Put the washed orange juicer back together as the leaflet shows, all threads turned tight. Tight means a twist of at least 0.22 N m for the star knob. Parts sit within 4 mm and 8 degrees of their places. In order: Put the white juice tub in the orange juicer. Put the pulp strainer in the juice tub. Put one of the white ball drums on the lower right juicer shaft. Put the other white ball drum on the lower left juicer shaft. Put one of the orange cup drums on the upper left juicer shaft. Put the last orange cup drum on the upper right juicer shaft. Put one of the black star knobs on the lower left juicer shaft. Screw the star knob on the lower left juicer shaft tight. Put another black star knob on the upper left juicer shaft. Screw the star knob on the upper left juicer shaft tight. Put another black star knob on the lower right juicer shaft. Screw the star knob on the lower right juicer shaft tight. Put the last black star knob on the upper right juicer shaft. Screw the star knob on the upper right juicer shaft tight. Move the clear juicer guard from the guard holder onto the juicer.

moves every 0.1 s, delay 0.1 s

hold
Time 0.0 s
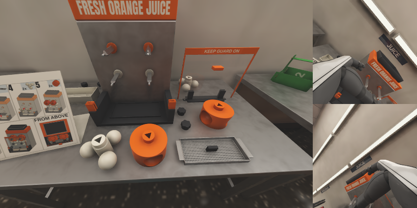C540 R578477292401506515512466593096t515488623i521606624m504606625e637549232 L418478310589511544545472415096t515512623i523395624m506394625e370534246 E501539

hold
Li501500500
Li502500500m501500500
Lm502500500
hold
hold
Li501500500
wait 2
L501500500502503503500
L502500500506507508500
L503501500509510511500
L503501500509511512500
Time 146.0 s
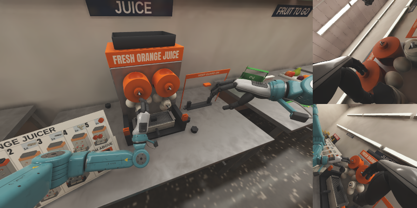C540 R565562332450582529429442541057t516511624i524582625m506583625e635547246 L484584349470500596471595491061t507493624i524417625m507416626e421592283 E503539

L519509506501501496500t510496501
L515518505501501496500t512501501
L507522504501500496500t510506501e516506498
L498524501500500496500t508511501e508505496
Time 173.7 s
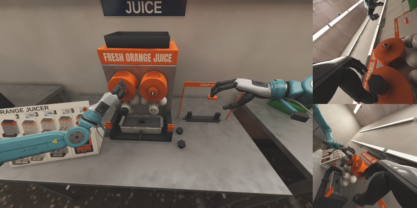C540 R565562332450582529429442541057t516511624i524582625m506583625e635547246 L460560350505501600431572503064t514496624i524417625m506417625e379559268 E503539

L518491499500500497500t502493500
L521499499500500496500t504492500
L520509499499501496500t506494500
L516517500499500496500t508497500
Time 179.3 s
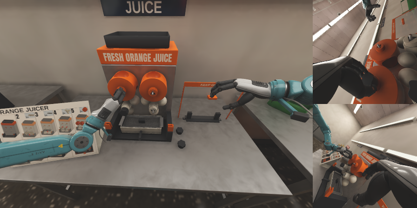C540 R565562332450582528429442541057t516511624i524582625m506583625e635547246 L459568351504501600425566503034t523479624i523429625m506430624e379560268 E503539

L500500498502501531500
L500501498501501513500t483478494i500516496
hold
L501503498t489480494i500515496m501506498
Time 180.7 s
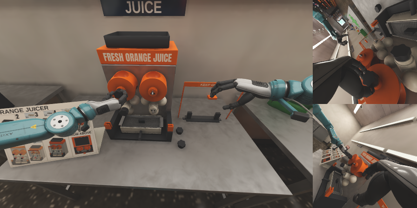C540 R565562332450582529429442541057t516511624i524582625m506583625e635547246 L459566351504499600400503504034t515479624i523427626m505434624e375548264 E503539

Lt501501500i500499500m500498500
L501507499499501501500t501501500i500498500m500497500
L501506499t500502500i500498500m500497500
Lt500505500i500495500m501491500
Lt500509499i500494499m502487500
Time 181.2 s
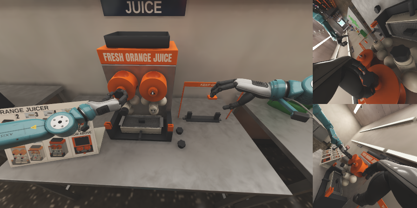C540 R565562332450582529429442541057t516511624i524582625m506583625e635547246 L459567351505499600400502505039t516481624i523424626m504430625e375548264 E503539

Lt499508499i500496499m502488500
Lt499503500m501494500
R499502501499501500500 L500500498m501500500
R496510505496504498500 L499500487t500498501m500501501
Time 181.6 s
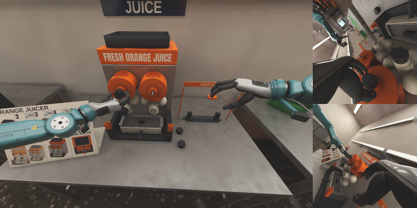C540 R565562332450582529429442541057t516511624i524582625m506583625e635547246 L459568350505500600400502505056t515489624i523419625m506418625e375548264 E503539

R492520509492507496500 L498498477499499499500
R490526512489510495500 L499491479496499494500
R489529514489511495500 L499484489494498489500
R489530514489512494500 L498479500492497486500
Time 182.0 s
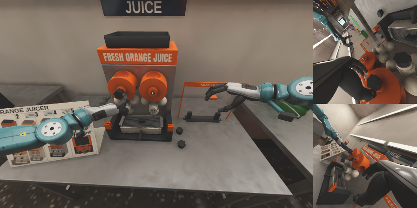C540 R562569335457587524431451553057t516511624i524582625m506583625e633547250 L459566343504502600400506504054t515487625i523419625m506419626e373547260 E503539

R489530514489512494500 L497478508491496485500e501490503
R489531514489513495500 L496479511491494485500
R489532514489514495500 L495482512490493486500
R489531513490514495500e487499523 L493485511489493487500
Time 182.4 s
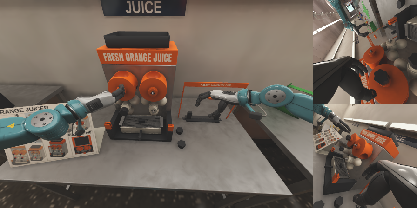C540 R558583341467593516439467572057t516511624i524582625m506583625e630548258 L457558345500515599404527496053t515487625i523419625m506419626e373544260 E503539

R489531513491514495500 L491487509489492488500
R489530512492515495500 L491490506488491489500
R489530512492515495500 L491492505488491490500
R489530511493515495500 L490493503487492491500
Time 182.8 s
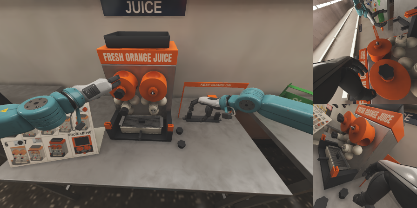C540 R553596346477597508453482587057t516511624i524582625m506583625e624549267 L454553349492532594412542479053t515487625i523419625m506419626e373540261 E503539

R489530510494516494500 L488494502486492492500
R489529509495516494500 L487495502485492493500
R489529509496516495500 L486496501485492493500
R489528509497517495500 L485498501484493493500
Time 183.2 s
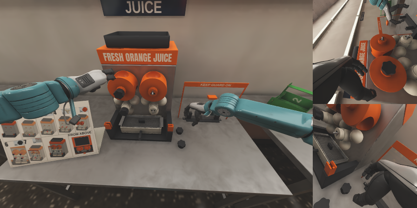C540 R549609350486599502473494596057t516511624i524582625m506583625e616554276 L448551350486552584421545459053t515487625i523419625m506419626e373536261 E503539

R489527508497517494500 L483499500483495493500
R488526507498516494500e473512517 L480500500483496493500
R488526506499516495500e472512515 L479501499483497492500
R489524506500515495500 L476502497484499491500
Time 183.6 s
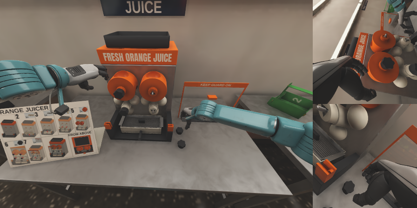C540 R545621354494600500498500600057t516511624i524582625m506583625e605560284 L441551349486572568429541442053t515487625i524419625m506419626e373533259 E503539

R491520505500513496500 L474503495485501490500
R495512503500508498500 L470506492486503488500
R498505501500503499500 L467507488487504487500
L464509483490504485500
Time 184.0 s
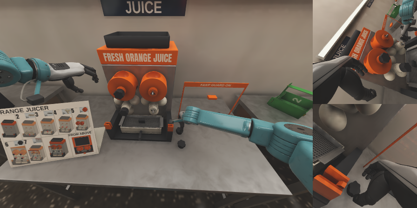C540 R541630356500600500516500599057t516511624i524582625m506583625e595565288 L430553347498587550434537434053t515487625i523419625m506419626e370535252 E503539

L462511479493505484500
L461513475498505483500
L463513472502504483500e498519457
L470512475503502486500e500518464
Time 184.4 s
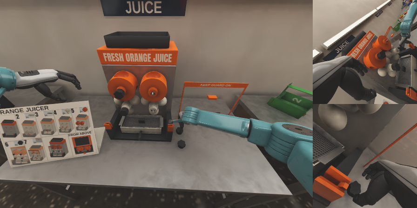C540 R541630356500600500516500599057t516511624i524582625m506583625e595565288 L415558338522589541439545435053t515487625i523419625m506419626e367541237 E503539

L479509482503501489500e502514475
L489505490502501494500
L496502495
hold
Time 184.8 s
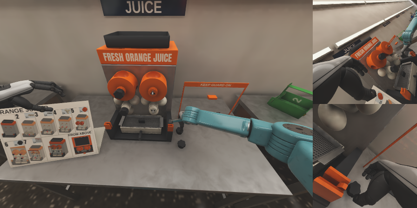C540 R541630356500600500516500599057t516511624i524582625m506583625e595565288 L405561330537582544447558438053t515487625i523419625m506419626e367547226 E503539

hold
hold
L500500500
R500502500
R500510500
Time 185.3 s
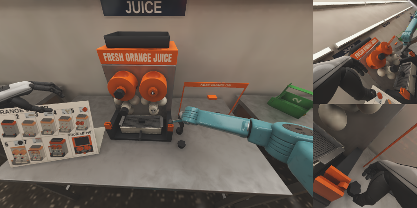C540 R541630356500600500516500599057t516511624i524582625m506583625e595565288 L405561329537582544446557438053t515487625i523419625m506419626e367547225 E503539

R500519500
R500523500
R500522500t500503500i500497500m500497500
R500514500t500505500i500495500m500495500
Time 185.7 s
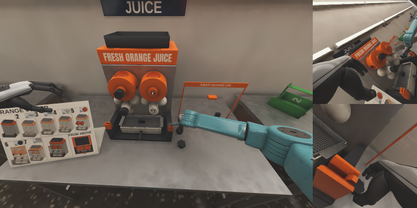C540 R541636356500600500516500599057t516511624i524582625m506583625e593569288 L405561329537582544446557438053t515487625i523419625m506419626e367547225 E503539

R500505500500501500500t500505500i500495500m500495500
R500501500t499505500i500495500m500495500
Rt499504500i500495500m500495500
Rt500504500
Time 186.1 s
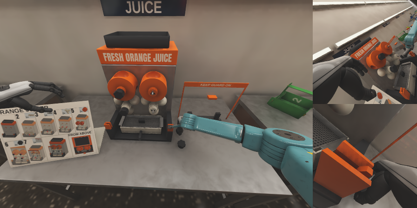C540 R541640356500600500517500599047t516516624i524577625m506577625e592571287 L405561329537582544446557438053t515487625i523419625m506419626e367547225 E503539

Rt501500500i500500501m500499500
Rt501507499i499497500m500497499
Rt501516497i499493499m500492498
R500498500t501523495i499489498m500489497
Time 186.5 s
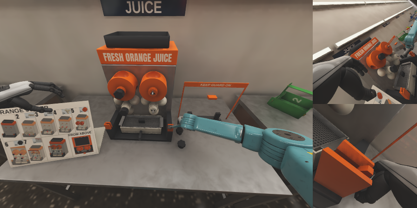C540 R541640356500600500517500599041t516518624i524575626m506574625e592571287 L405561329537582544446557438053t515487625i523419625m506419626e367547225 E503539

R500487500500499499500i499489497e503490503
R500475500502498499500t501523494i499487497m500488496
R499470497506495498500t501516497i499490498m500491498
R497471495510492496500t501515497i499491499
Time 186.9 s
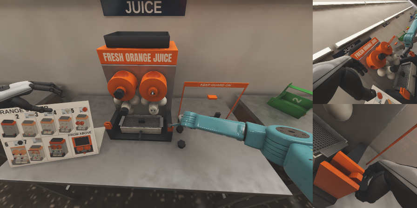C540 R541635356501600501516499599037t515521624i524573625m506573625e594567288 L405561329537582544446557438053t515487625i523419625m506419626e367547225 E503539

R496473494513491494500t501516497
R495474493514490494500
R495475492514489494500e512492496
R495476491514490494500e512492496
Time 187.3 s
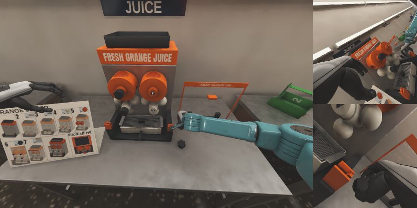C540 R540623354507598520502480598037t515520624i524573626m507572625e599564286 L405562329537582544446557438053t515487625i523419625m506419626e367547225 E503539

R494476490514490494500e510494496
R493476490515490494500e508495496
R492477490515491494500
R490479489514492493500
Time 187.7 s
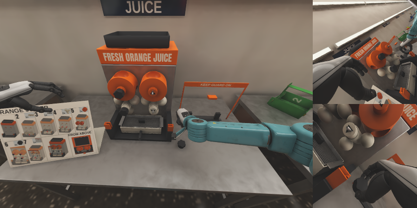C540 R537612351511590542484460590037t515520624i524573626m507572625e604561284 L405561329537582544446557438053t515487625i523419625m506419626e367547225 E503539

R487481489514492492500
R485484489515491492500
R483487488515492492500
R482489487515493493500
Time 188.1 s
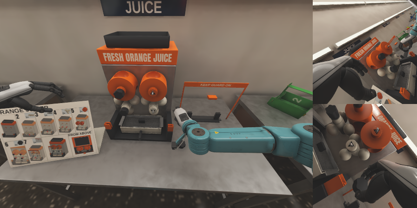C540 R532603347514577562468444577037t515520624i524573626m507572625e604562284 L405561329537582544446557438053t515487625i523419625m506419626e367547225 E503539

R479492487515493492500e487504507
R477494488515493492500
R476495488515493492500
R476498488515493491500
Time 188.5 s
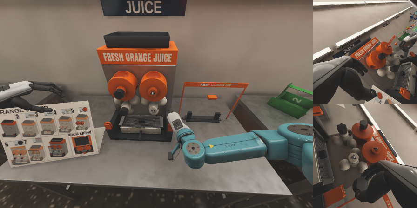C540 R523598342514560579454433559037t515520624i524573626m507572625e599564287 L405561329537582544446557438053t515487625i523419625m506419626e367547225 E503539

R476499489515494491500
R475501490515494492500e478508507
R475501491515494492500e477507507
R476501492516494491500t502517497e477507505
